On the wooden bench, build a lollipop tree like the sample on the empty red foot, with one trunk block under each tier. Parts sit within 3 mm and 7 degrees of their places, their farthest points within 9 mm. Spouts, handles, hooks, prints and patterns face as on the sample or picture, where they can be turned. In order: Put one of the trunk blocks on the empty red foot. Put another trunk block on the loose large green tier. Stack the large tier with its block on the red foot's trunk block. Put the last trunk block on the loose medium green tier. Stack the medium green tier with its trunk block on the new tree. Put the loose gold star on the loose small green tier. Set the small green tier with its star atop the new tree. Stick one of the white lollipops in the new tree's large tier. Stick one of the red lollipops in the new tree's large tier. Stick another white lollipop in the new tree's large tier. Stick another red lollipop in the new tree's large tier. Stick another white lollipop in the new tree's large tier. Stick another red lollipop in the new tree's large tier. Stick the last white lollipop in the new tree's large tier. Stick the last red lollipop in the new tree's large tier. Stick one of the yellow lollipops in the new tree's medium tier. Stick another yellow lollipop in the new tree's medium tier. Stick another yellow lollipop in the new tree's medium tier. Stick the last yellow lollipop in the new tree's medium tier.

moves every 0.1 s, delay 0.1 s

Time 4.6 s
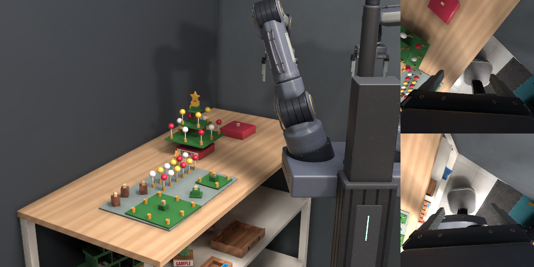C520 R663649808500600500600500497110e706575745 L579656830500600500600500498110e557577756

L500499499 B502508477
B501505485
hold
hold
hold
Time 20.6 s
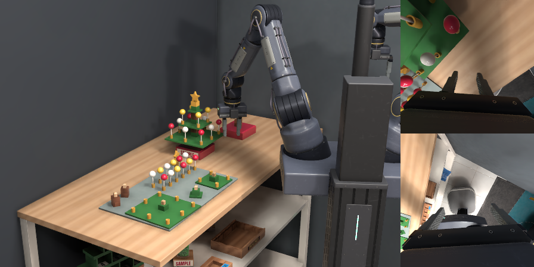C520 R665649807500600500600500491110e704575740 L529710812500600501598500519044e557585781

L464501453499482500500e480500484
L463501454500482500500e480501486
L461501453500481500500
L459501456500481500500
L458501457500481500500
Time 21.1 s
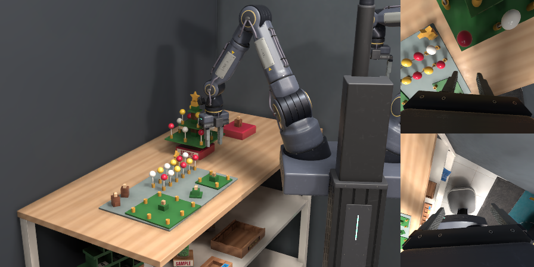C520 R665649807500600500600500491110e704575740 L510711789500600500586500551044e546585773

L458501459500481500500
L457501458499481500500
L456501458499481501500
L456501461500482501500
L455501461500481501500
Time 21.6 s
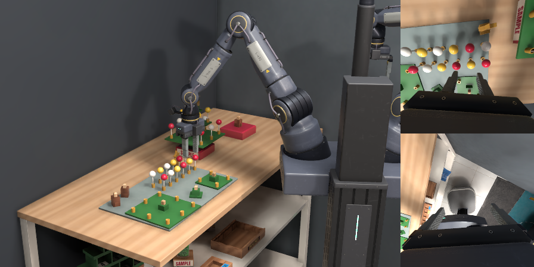C520 R665649807500600500600500491110e704575740 L488712768500600500564500576044e534590770

L454500463500481500500
L453500462500481500500
L454501463500481500500
L454501464500481501500
L451501464500481501500e469536491
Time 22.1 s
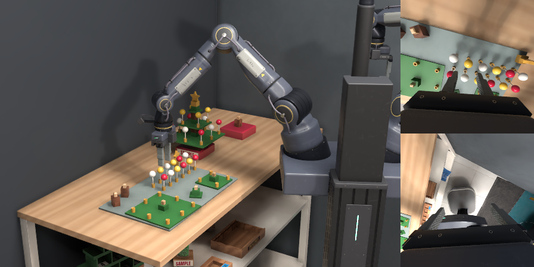C520 R665649807500600500600500491110e704575740 L464712749501600500536500593044e519603769

L453501466500484501500e470538487
L452503465500485501500
L456507468500489501500
L462511473500494501500
L475514482500497501500
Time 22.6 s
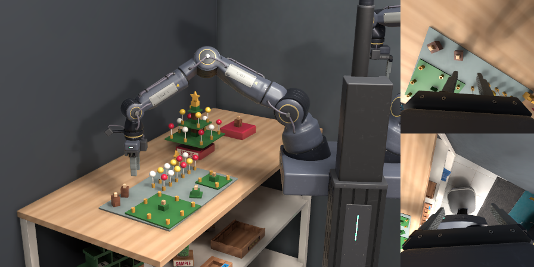C520 R665649807500600500600500491110e704575740 L439714732500600500508500600044e504623760

L487513491
L496507498
L499502499
hold
hold
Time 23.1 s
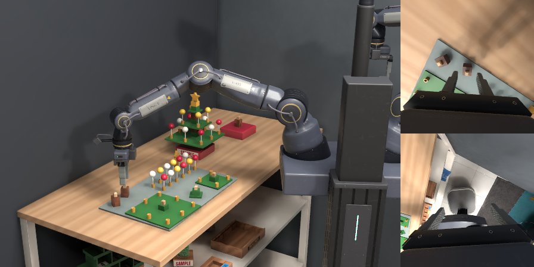C520 R665649807500600500600500491110e704575740 L432720727500600500505500600044e499632755

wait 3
L501509499
L502519499
L502525499
L501523500500501500500
L500517500
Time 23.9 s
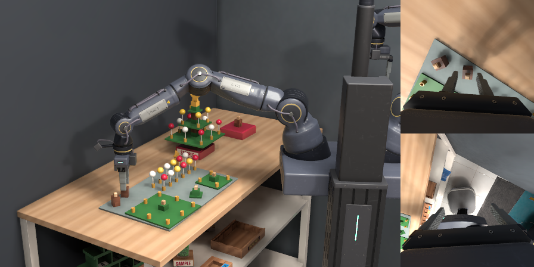C520 R665649807500600500600500491110e704575740 L432726727500600500505500600044e498635754

L501510500
L501504499
hold
hold
L501499500500500500460
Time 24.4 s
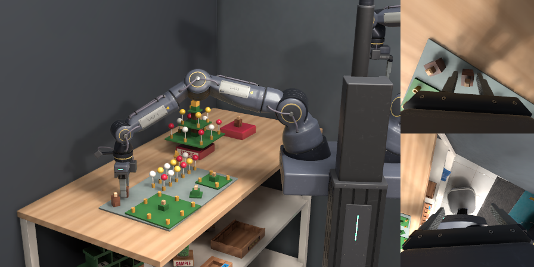C520 R665649807500600500600500491110e704575740 L432731727500600500506500600044e497639754

L501499500500500500460
L501499500500500500460
L501499499501500500465
hold
hold
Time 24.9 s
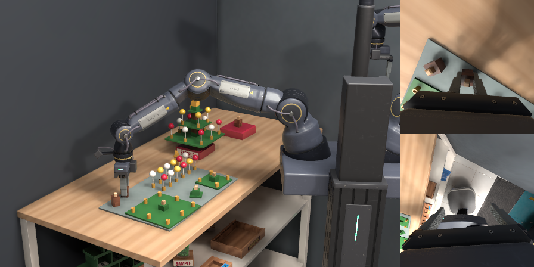C520 R665649807500600500600500491110e704575740 L432731727500600500506500600025e497639754

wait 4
L504492498
L509485494500503500500
L520480484500509500500
L532480476500514500500e509468501
L540482470500518500500
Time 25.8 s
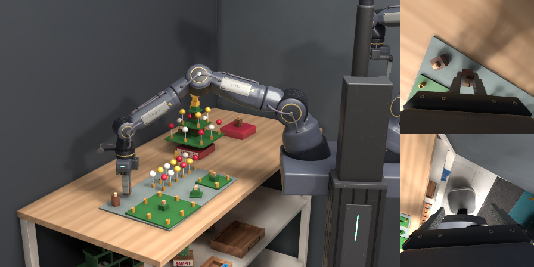C520 R665649807500600500600500491110e704575740 L435727724500600500512500599025e499633754

L541485469500519500500
L541486468499519500500
L542487468499519499500
L541489469500518499500
L537493472500516500500
